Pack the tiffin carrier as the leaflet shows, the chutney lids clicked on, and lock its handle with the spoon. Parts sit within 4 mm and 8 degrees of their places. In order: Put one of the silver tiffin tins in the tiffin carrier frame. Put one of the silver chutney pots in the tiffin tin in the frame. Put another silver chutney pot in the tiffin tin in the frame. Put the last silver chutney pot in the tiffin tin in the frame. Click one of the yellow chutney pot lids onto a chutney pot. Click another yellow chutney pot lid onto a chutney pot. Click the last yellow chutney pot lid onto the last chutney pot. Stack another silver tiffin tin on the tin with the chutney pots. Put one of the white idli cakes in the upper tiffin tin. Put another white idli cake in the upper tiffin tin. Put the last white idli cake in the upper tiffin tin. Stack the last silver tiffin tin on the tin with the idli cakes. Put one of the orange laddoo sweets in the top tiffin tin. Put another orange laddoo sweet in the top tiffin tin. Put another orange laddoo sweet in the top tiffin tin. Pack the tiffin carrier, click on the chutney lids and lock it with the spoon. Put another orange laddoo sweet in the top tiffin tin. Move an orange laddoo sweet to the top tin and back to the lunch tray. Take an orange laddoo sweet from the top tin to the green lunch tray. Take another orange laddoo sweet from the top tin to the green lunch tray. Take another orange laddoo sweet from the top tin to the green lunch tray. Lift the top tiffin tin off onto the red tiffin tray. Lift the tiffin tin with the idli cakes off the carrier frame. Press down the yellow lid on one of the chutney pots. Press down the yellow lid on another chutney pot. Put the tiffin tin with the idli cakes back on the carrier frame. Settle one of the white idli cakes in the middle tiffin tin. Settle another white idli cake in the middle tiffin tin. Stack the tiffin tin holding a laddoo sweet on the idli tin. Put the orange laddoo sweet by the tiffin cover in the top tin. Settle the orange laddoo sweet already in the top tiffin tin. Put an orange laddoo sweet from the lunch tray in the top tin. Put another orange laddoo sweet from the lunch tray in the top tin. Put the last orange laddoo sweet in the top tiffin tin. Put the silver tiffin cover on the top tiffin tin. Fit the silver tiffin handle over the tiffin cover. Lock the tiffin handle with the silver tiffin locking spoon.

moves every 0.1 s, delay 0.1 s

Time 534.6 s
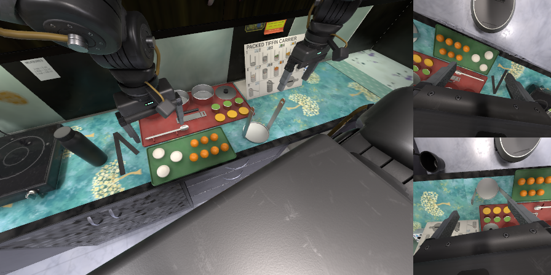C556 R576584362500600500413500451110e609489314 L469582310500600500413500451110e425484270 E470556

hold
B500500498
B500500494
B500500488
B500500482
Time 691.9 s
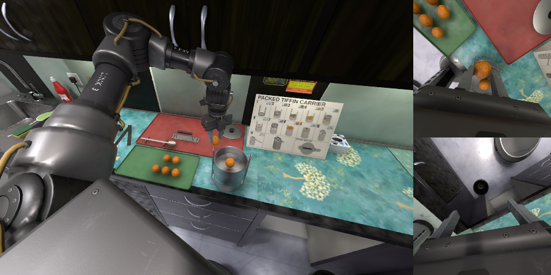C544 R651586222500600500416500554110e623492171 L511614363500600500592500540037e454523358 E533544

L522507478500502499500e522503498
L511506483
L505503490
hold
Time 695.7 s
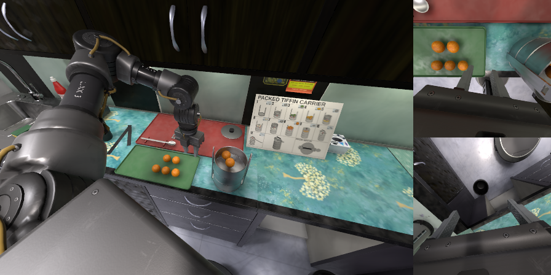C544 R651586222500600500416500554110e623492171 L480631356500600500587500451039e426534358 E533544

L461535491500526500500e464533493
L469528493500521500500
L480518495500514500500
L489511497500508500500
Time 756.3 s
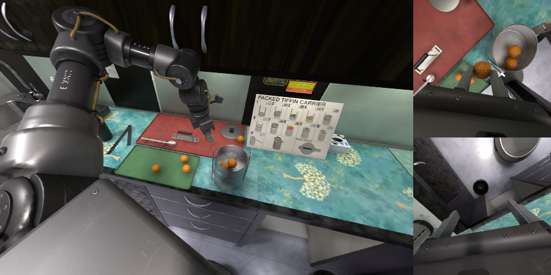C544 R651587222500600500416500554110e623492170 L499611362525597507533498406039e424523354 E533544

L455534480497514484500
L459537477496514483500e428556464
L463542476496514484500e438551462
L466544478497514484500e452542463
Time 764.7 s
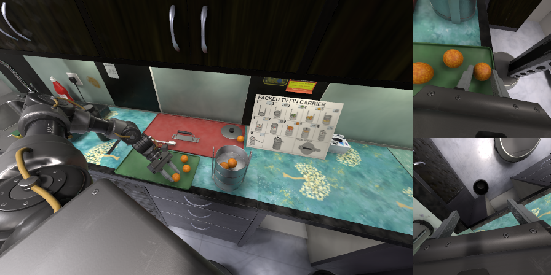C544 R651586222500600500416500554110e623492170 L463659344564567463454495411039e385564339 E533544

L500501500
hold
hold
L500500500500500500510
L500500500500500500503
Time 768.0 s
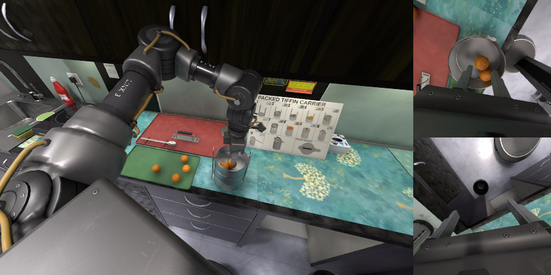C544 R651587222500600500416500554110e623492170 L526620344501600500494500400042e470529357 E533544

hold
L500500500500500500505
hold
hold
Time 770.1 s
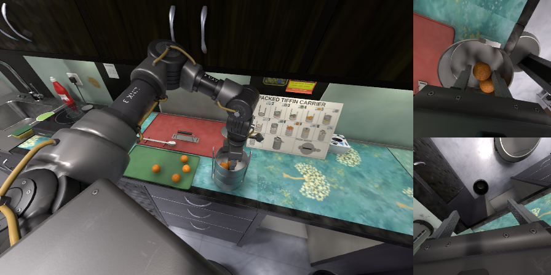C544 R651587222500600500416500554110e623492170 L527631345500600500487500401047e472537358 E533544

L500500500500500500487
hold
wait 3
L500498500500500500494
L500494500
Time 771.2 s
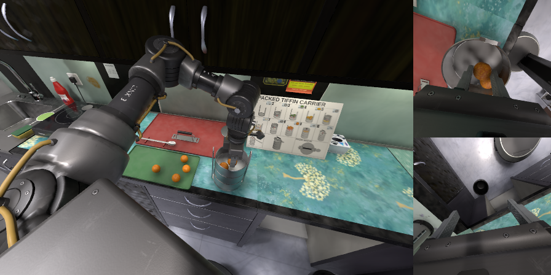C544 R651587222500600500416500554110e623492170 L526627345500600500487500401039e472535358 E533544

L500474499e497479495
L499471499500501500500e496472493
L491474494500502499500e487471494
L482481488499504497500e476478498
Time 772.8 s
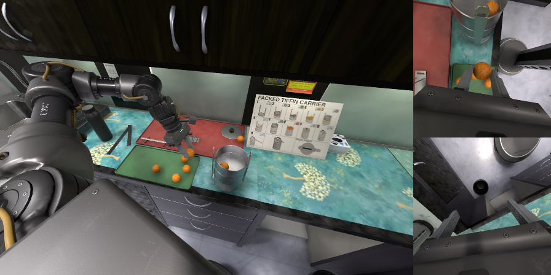C544 R651587222500600500416500554110e623492170 L480625355540590482464498407039e398546348 E533544

L466533518493497481500
L463536510494492482500
L460539504495487484500
L461539501496484486500
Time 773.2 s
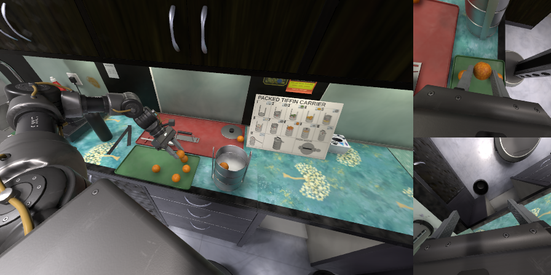C544 R651587222500600500416500554110e623492170 L467638362561576477468497405039e385556339 E533544

L466535499498483489500
L472529499499485492500
L482518500499489495500
L489510500499494497500
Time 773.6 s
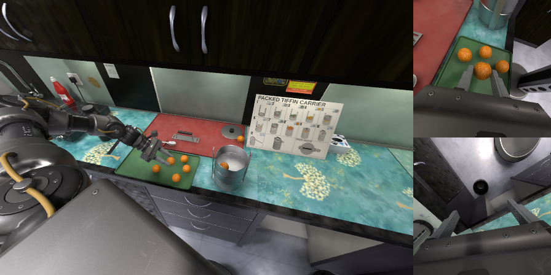C544 R651587222500600500416500554110e623492170 L454651362574566488487497401039e376561330 E533544

L496504500500497498500
hold
hold
hold
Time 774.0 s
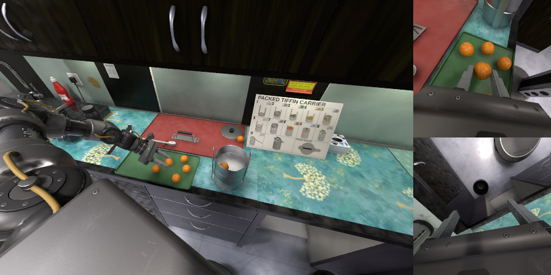C544 R651587222500600500416500554110e623492170 L452653362576564491491497400039e374561328 E533544

hold
hold
hold
L501500500
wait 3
L500502500
L500505500
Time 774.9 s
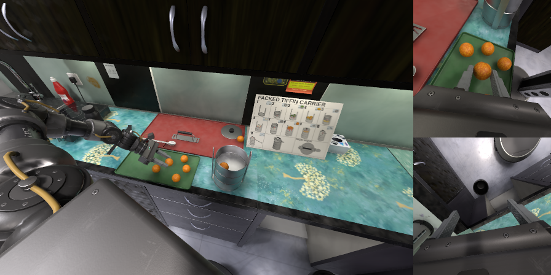C544 R651587222500600500416500554110e623492170 L453653362576564491491497400039e374561328 E533544

L500510500
L500514500
L500514500
L500511500
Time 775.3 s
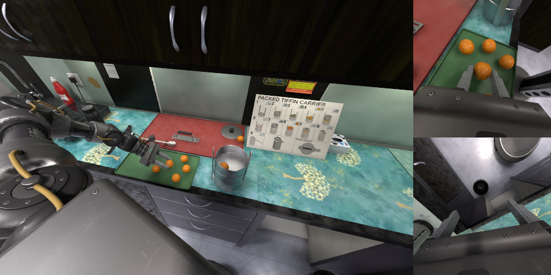C544 R651587222500600500416500554110e623492170 L453657362576564491491497400039e376562330 E533544

L500507499
hold
hold
L500500500
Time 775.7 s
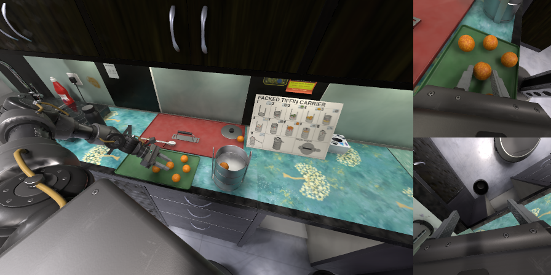C544 R651587222500600500416500554110e623492170 L453659362576564491491497400039e377564331 E533544

hold
hold
L500500500500500500510
L500500500500500500509
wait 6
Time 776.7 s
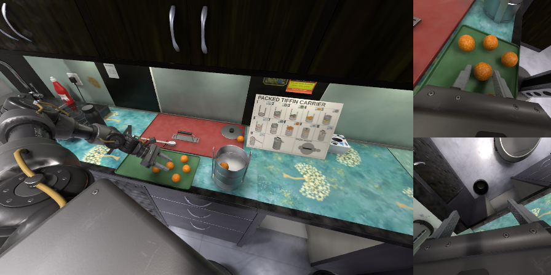C544 R651587222500600500416500554110e623492170 L453660362576564491491497400048e378564331 E533544

L500500500500500501500
L500500500500500502500
L500500500500500506500
L500499500501500510500
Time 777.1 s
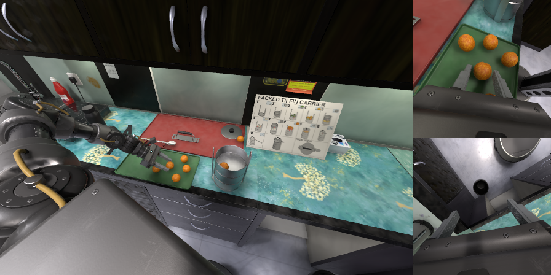C544 R651587222500600500416500554110e623492170 L453660362575565491491497400048e378564331 E533544

L501499500502500515500
L501499500502500519500
L501499500502499521500
L501500500502499522500
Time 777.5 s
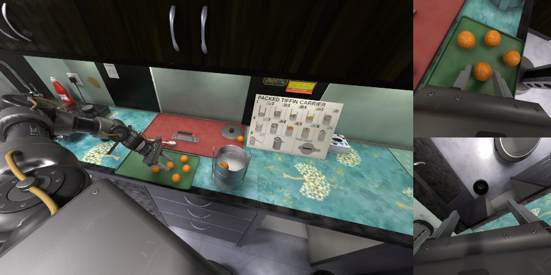C544 R651587222500600500416500554110e623492170 L453660362560579493492497400048e378562332 E533544

L501500500502500522500
L501500500502500522500
L501500500502500522500
L501500499502500522500
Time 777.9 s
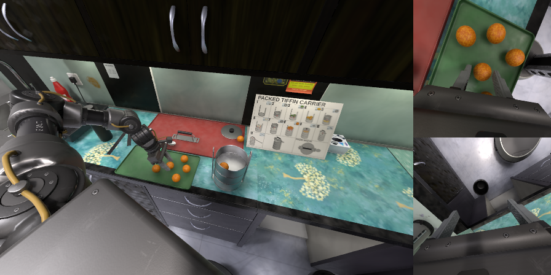C544 R651587222500600500416500554110e623492170 L453659362536593496493498400048e383560337 E533544

L501500500502500522500
L501500500502500522500
L501500500502500521500
L501500500502500518500
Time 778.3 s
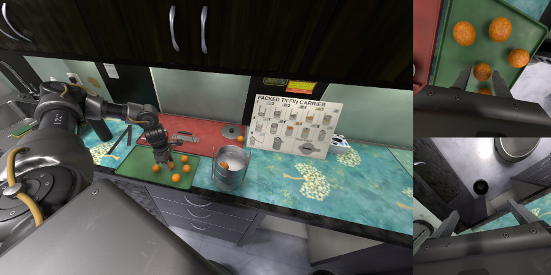C544 R651587222500600500416500554110e623492170 L453659362508600499494499400048e395559347 E533544

L501500500501500513500
L500500500501500508500
L500501499500500504500
L499501499500500502500
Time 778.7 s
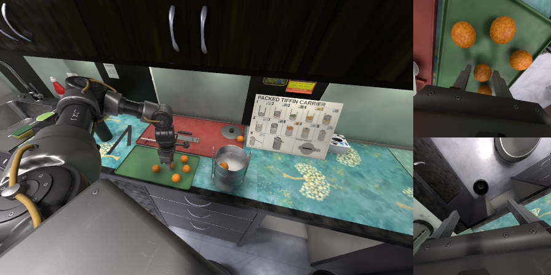C544 R651587222500600500416500554110e623492170 L453659362492600501494500400048e407559354 E533544

hold
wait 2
L500500500500500500486
hold
L500500500
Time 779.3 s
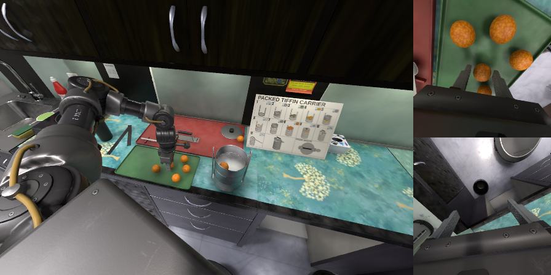C544 R651587222500600500416500554110e623492170 L454660362491600500494500400048e409559355 E533544

hold
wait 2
L500498500500500500494
L500496500
L500495500500500498500
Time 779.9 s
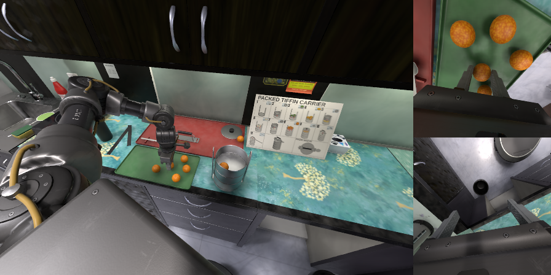C544 R651587222500600500416500554110e623492170 L454659362491600500494500400039e409559355 E533544

L500495500499500496500
L500496499498500492500
L500497499496500487500
L499499499496500484500
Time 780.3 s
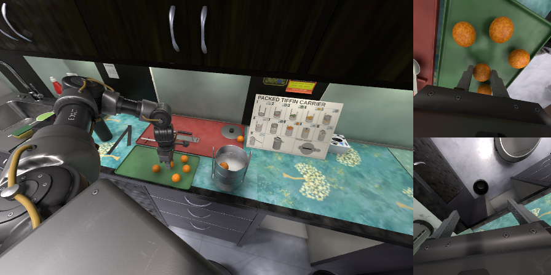C544 R651587222500600500416500554110e623492170 L454658362496600499494499400039e405558353 E533544

L499499500495500481500
L499499500495500480500
L499499500495501479500
L500499500495501479500
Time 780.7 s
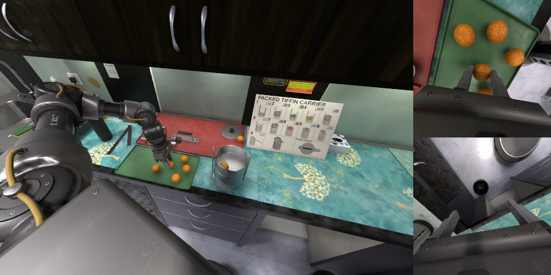C544 R651587222500600500416500554110e623492170 L454657362519598493493494400039e392559345 E533544

L500499500495501479500
L500499501495501480500
L499500500496502480500
L499500500496502480500
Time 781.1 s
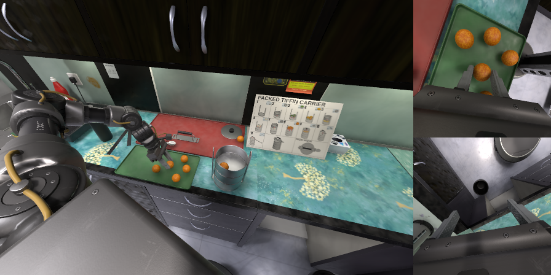C544 R651587222500600500416500554110e623492170 L454657362544589486489490401039e383561337 E533544

L499500500496502480500
L499499500496502482500
L499499500497502485500
L499501500498501489500
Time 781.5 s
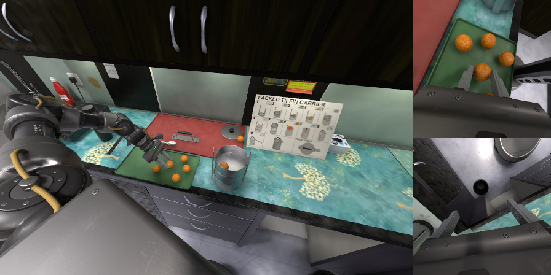C544 R651587222500600500416500554110e623492170 L453657362565574480483488402039e380563335 E533544

L500504500
L501506499
L501505500
L500503500500500500500
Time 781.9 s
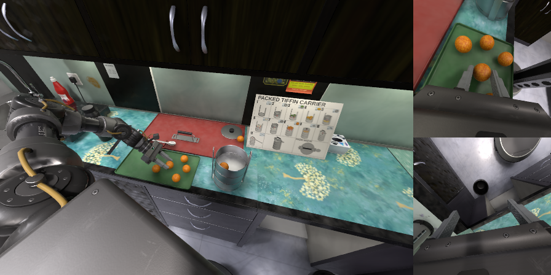C544 R651587222500600500416500554110e623492170 L453658362571567478481488402039e381564335 E533544

hold
hold
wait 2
L500500500500500500510
L500500500500500500503
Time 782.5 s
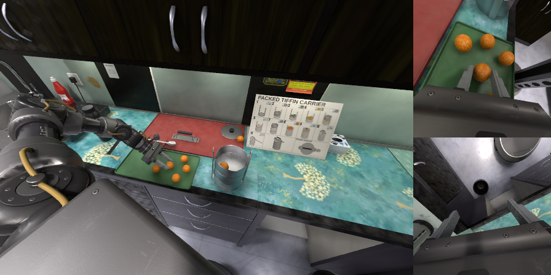C544 R651587222500600500416500554110e623492170 L453659362571567478481488402039e381565335 E533544

hold
L498498500
L495495501
L489489503
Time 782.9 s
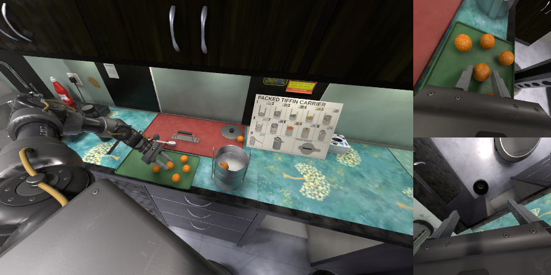C544 R651587222500600500416500554110e623492170 L453659362571567478481488402042e381565335 E533544

L486484505
L492480506501500501500
L505477506501500502500
L523474505502500504500
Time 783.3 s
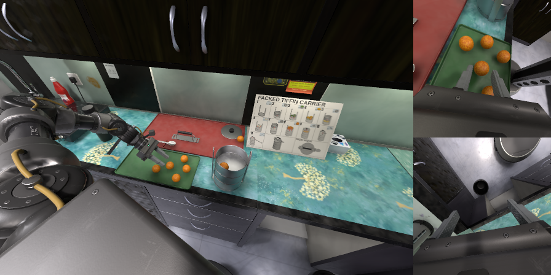C544 R651587222500600500416500554110e623492170 L449652364571567479481489402042e378562332 E533544

L537471505503500506500
L546469503504499507500
L550468500505497508500e512489514
L550469494506494509500
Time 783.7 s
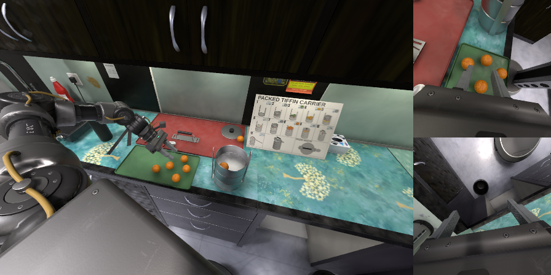C544 R651587222500600500416500554110e623492170 L463641366566573483483492402042e379560334 E533544

L549469488506490509500
L543471478505486510500
L539469471505484511500
L534466468503486512500
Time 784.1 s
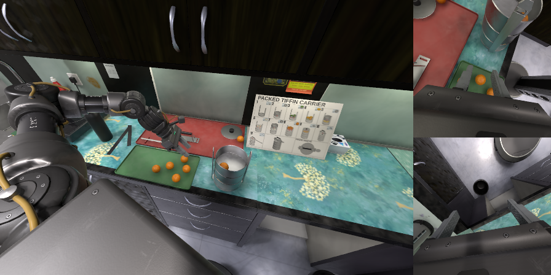C544 R651587222500600500416500554110e623492170 L481630360557582497498498400042e385556339 E533544

L532463469501490513500e548469532
L534461474499494513500e561458534
L537461478499495512500e569454531
L544467480498493510500e576459527
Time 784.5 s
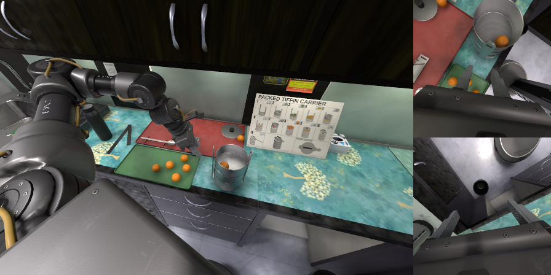C544 R651586222500600500416500554110e623492170 L494614349543590505511500401042e401545350 E533544

L550478480498490507500e581465521
L555491482499486503500e584473514
L558502484500482500500
L557513485501478497500
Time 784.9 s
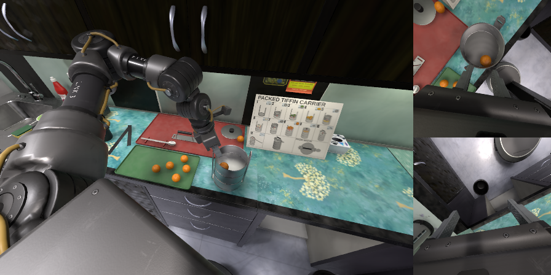C544 R651587222500600500416500554110e623492170 L513608341535593509525500403042e431532359 E533544

L554520487502477495500
L545521489502480495500
L535519492502483495500
L522514495502488496500
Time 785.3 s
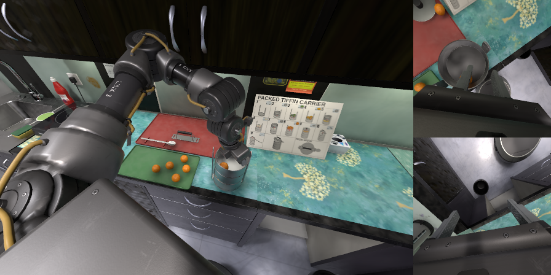C544 R651587222500600500416500554110e623492170 L533615337535591521551500414042e462531359 E533544

L512508497502493498500
L505504499501497499500
hold
hold
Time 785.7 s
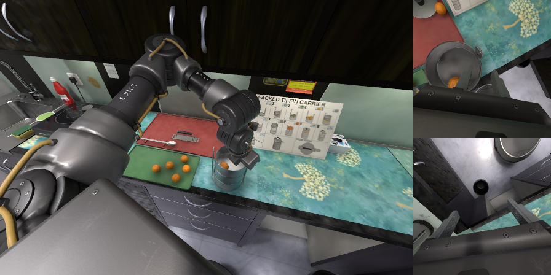C544 R651587222500600500416500554110e623492170 L538618335535590526559500419042e473534357 E533544

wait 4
L499500500
hold
hold
hold
L499502500500500500488
L500506500e501500500
L500514500e503509501
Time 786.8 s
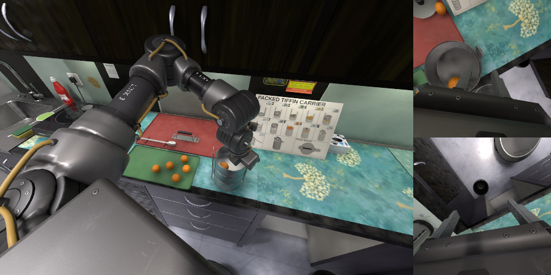C544 R651587222500600500416500554110e623492170 L537618335536590526559500419042e473534357 E533544

L500521500e504515502
L500525500
L500524500
L499518500
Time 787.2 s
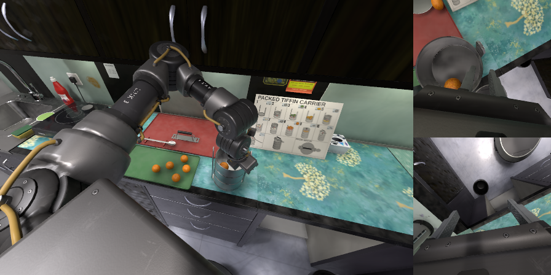C544 R651587222500600500416500554110e623492170 L538625335536590526559500419030e474539358 E533544

L499511499
hold
L500501500
hold
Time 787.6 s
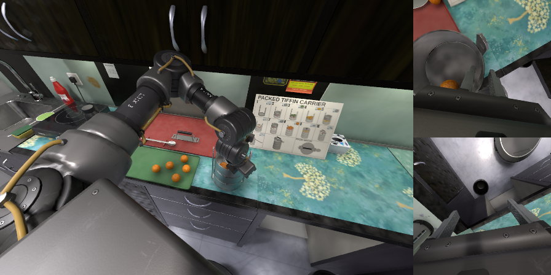C544 R651587222500600500416500554110e623492170 L537630335536590526559500419030e475543358 E533544

hold
L500500500
L500500500500500500470
hold
hold
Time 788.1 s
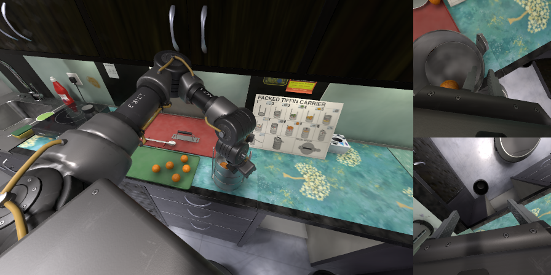C544 R651587222500600500416500554110e623492170 L537630335536590526559500419017e475543358 E533544

hold
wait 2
L500499500
L500498500500500500500
L499495499
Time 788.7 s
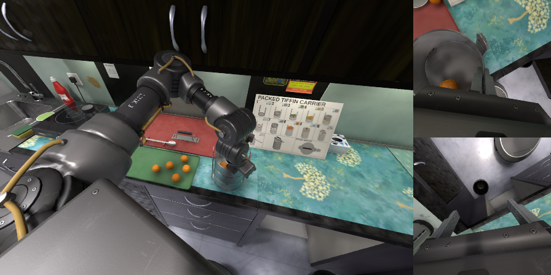C544 R651587222500600500416500554110e623492170 L537630335535590526559500419004e475543358 E533544

L497492498
L496488498
L497483499
L499476500
